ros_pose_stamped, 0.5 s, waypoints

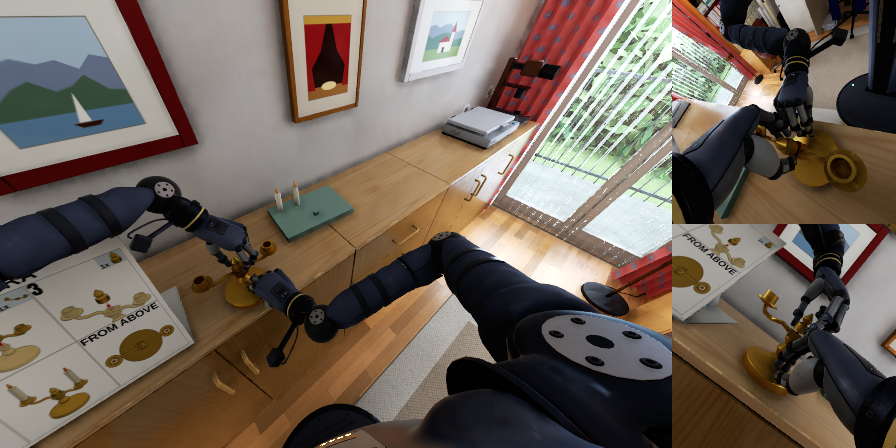R 486 61 40, 56 33 -76, 65 38 65, 2, tips 15 39 123, 23 56 125, 7 56 125, -10 40 66, -21 39 60. L 533 88 120, 0 1 -100, 46 89 0, 31, tips 15 -24 124, 24 -69 125, 6 -70 125, -10 -41 63, -22 -40 57. Base. Camera 141 -4 592, 64 -29 -71, -39 -92 2
right_pose: {position: {x: 0.4858, y: 0.0611, z: 0.0396}, orientation: {x: 0.466, y: 0.813, z: 0.304, w: 0.171}}
right_gripper: {position: 0.0018}
right_thumb: {thumb_x: 0.0149, thumb_y: 0.0389, thumb_z: 0.1235}
right_index: {index_x: 0.0234, index_y: 0.0558, index_z: 0.1252}
right_middle: {middle_x: 0.0066, middle_y: 0.0557, middle_z: 0.1250}
right_ring: {ring_x: -0.0096, ring_y: 0.0401, ring_z: 0.0657}
right_little: {little_x: -0.0214, little_y: 0.0390, little_z: 0.0601}
left_pose: {position: {x: 0.5329, y: 0.0881, z: 0.1197}, orientation: {x: -0.236, y: -0.972, z: -0.002, w: 0.003}}
left_gripper: {position: 0.0307}
left_thumb: {thumb_x: 0.0147, thumb_y: -0.0241, thumb_z: 0.1241}
left_index: {index_x: 0.0241, index_y: -0.0693, index_z: 0.1249}
left_middle: {middle_x: 0.0060, middle_y: -0.0703, middle_z: 0.1255}
left_ring: {ring_x: -0.0099, ring_y: -0.0411, ring_z: 0.0626}
left_little: {little_x: -0.0219, little_y: -0.0396, little_z: 0.0567}
base: {forward: 0.0000, left: 0.0000, turn_left: 0.000}

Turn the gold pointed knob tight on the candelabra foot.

right_pose: {position: {x: 0.4866, y: 0.0607, z: 0.0302}, orientation: {x: 0.466, y: 0.815, z: 0.298, w: 0.170}}
right_gripper: {position: 0.0214}
right_thumb: {thumb_x: 0.0155, thumb_y: 0.0196, thumb_z: 0.1274}
right_index: {index_x: 0.0234, index_y: 0.0550, index_z: 0.1252}
right_middle: {middle_x: 0.0066, middle_y: 0.0556, middle_z: 0.1248}
right_little: {little_x: -0.0212, little_y: 0.0391, little_z: 0.0602}
left_pose: {position: {x: 0.5341, y: 0.0894, z: 0.1180}, orientation: {x: 0.175, y: -0.985, z: 0.001, w: -0.001}}
left_gripper: {position: 0.0318}
left_thumb: {thumb_x: 0.0153, thumb_y: -0.0236, thumb_z: 0.1241}
left_index: {index_x: 0.0241, index_y: -0.0699, index_z: 0.1249}
left_middle: {middle_x: 0.0059, middle_y: -0.0704, middle_z: 0.1254}
left_ring: {ring_x: -0.0099, ring_y: -0.0411, ring_z: 0.0654}
left_little: {little_x: -0.0216, little_y: -0.0395, little_z: 0.0584}
base: {forward: 0.0001, left: 0.0000, turn_left: 0.000}
